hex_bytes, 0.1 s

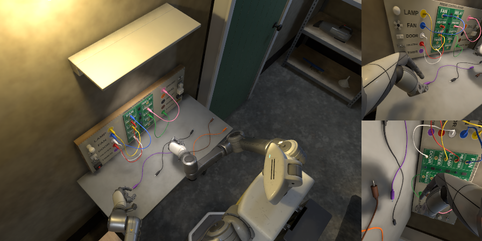R 69 1383 772, 26 51 82, -95 -2 32, 9, tips 16 33 134, 16 69 135, 7 47 80, -11 44 72. L -172 1376 461, 44 78 44, 64 6 -76, 8, tips 16 -33 134, 17 -68 135, 7 -47 80, -11 -44 71. Base. Camera 1492, 5 83 55, 100 -6 0

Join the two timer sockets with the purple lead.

81780F812800800800E8C8008008008008008008008008008008008007F57EA80E800800800EB9800800800800800800800800800800800800800800800
